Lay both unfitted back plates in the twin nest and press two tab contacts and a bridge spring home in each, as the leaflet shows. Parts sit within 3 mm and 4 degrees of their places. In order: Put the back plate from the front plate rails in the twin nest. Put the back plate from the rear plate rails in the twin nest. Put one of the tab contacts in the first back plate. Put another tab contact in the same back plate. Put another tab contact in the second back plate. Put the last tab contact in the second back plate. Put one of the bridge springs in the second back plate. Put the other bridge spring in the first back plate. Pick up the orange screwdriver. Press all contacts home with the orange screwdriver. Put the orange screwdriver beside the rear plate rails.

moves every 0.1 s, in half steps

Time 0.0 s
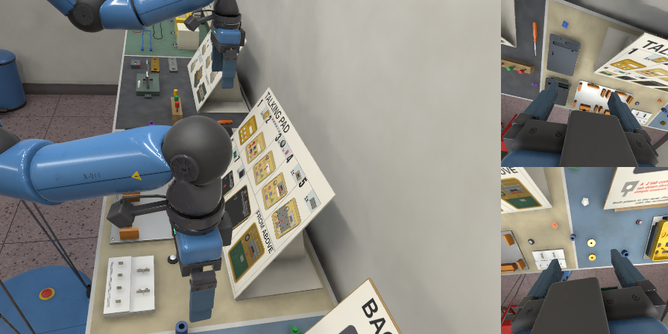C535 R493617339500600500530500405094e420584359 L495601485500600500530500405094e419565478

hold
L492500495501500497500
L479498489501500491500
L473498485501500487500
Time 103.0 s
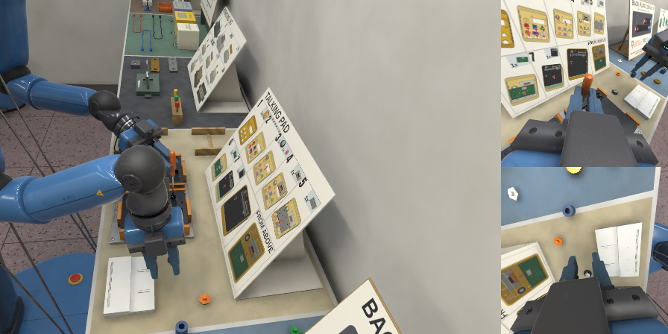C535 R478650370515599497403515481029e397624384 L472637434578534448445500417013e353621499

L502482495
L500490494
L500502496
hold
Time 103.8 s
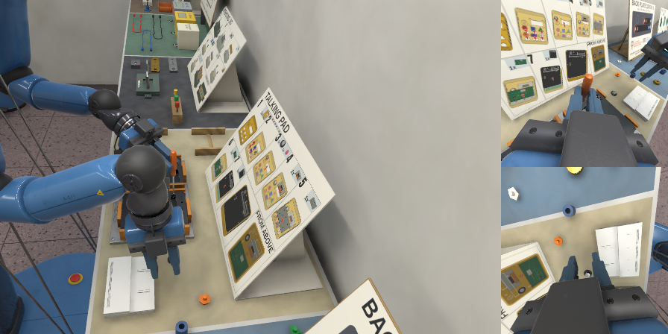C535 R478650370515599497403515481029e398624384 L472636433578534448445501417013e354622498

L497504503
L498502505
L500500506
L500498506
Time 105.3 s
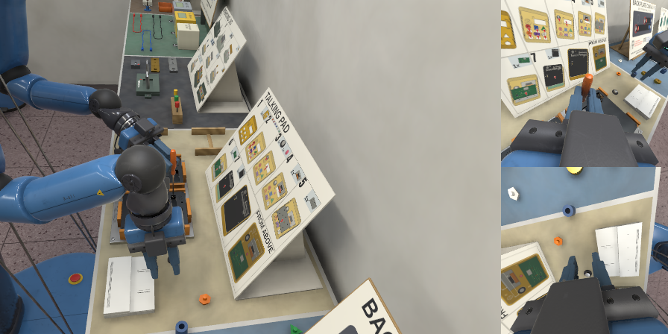C535 R478650370515599497403515481029e397624384 L472637435578534448445501417013e353621498

hold
L499500503
hold
hold
hold
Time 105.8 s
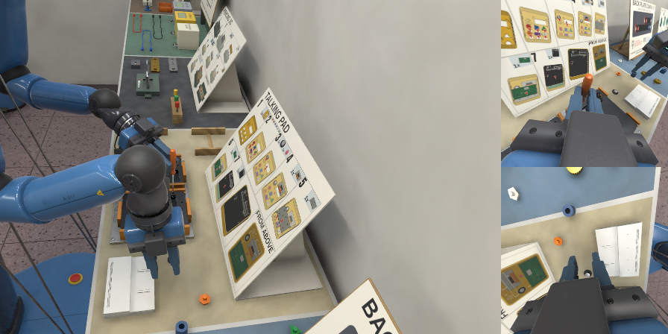C535 R478650370515599497403515481029e397624384 L472637435578534448445501417013e353621498

L500498496
L503496490
L504498488
L502500489
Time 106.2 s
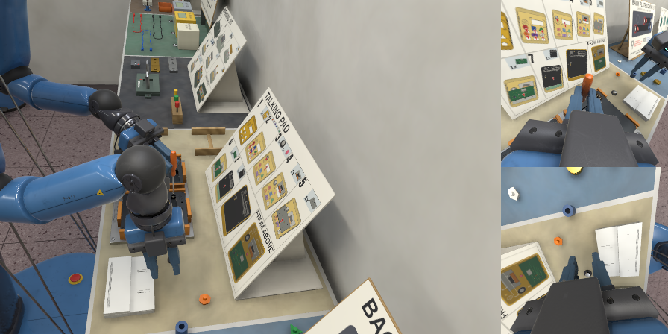C535 R478650370515599497403515481029e397624384 L472636433578534448445501417013e354621498

L500502494
L500502500
L500502504
L498500507
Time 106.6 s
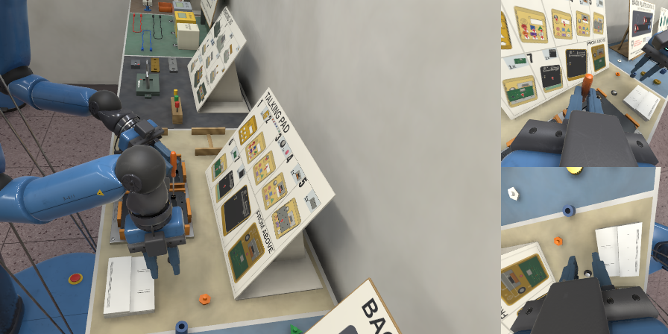C535 R478650370515599497403515481029e398624384 L472637433578534448445501417013e354622498

L497500508
L498500507
L500498504
hold
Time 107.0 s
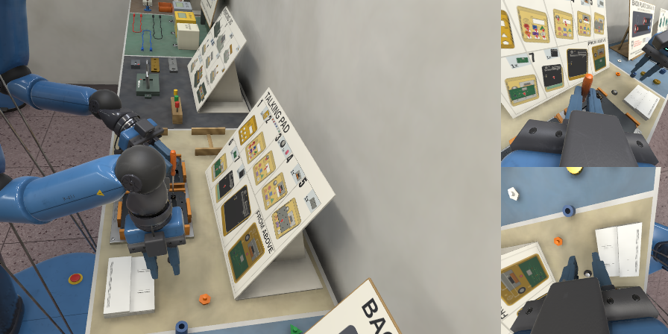C535 R478650370515599498403515481029e397624384 L472637434578534448445500417013e353621498

L499500503
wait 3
L500502500
L498510501
L497518503
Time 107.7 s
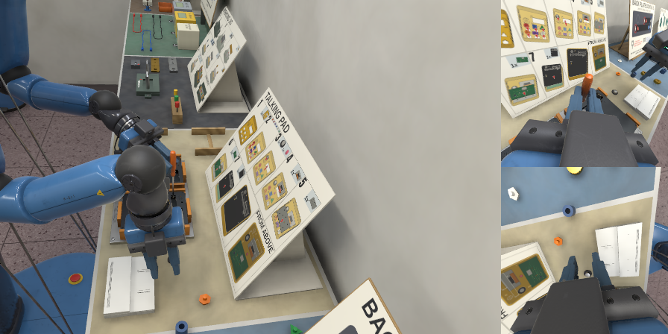C535 R478650370515599498403515481029e398624384 L472637434579533448445500417013e353621499

L497518503
hold
hold
hold
